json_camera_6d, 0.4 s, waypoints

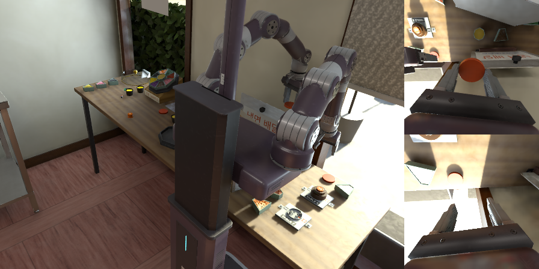R 559 64 1422, 20 62 76, -79 -36 50, 70. L 414 -148 1447, -4 85 53, -49 -48 73, 58. Base. Camera 946, 5 -85 -53
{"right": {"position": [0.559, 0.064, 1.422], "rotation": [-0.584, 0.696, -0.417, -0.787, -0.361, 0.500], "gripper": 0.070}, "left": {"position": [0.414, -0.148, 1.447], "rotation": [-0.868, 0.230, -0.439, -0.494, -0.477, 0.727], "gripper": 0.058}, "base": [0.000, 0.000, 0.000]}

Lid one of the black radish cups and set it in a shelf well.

{"right": {"position": [0.607, 0.171, 1.471], "rotation": [-0.692, 0.360, -0.625, -0.720, -0.398, 0.568], "gripper": 0.079}, "left": {"position": [0.414, -0.148, 1.448], "rotation": [-0.868, 0.230, -0.439, -0.494, -0.478, 0.726], "gripper": 0.048}, "base": [0.000, 0.000, 0.000]}
